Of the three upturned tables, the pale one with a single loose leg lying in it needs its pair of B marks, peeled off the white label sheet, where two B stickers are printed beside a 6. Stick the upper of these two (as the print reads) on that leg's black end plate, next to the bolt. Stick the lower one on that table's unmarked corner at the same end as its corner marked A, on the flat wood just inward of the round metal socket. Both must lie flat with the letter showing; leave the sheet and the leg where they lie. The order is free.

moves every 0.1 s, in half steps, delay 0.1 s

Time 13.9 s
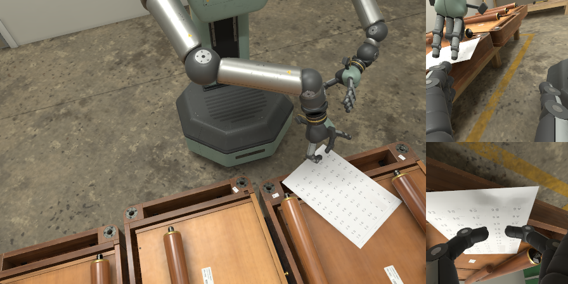C554 R565739403523593472575501566022t500479629i523603629m500519631r477603629e476655426 L582741466432527432438529573126t500576645i523426647m500426647r477426647e609677575

R475500524
R461502536
R454508545
R452516546
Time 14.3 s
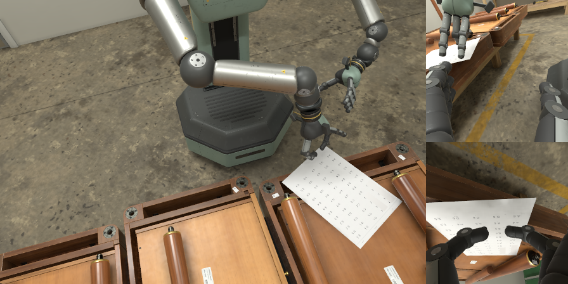C554 R559740409523593472575501566022t500479629i523603629m500519631r477603629e469658423 L582742466432527432438529573126t500576645i523426647m500426647r477426647e609677575

R457528541
R473542522502502500500
R494546501
R505532491
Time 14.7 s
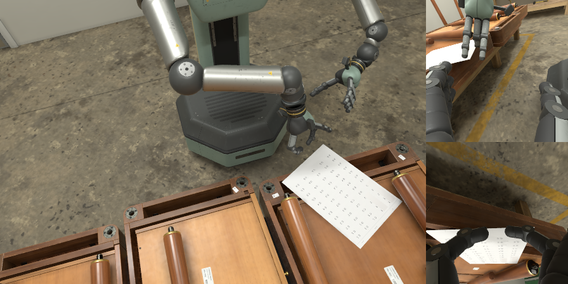C554 R552747415523593472575501566022t500479629i523603629m500519631r477603629e464663424 L582741466432527432438529573126t500576645i523426647m500426647r477426647e609677575

R510510488
R508502487 L498498502
R508498487500500498500
R506496487
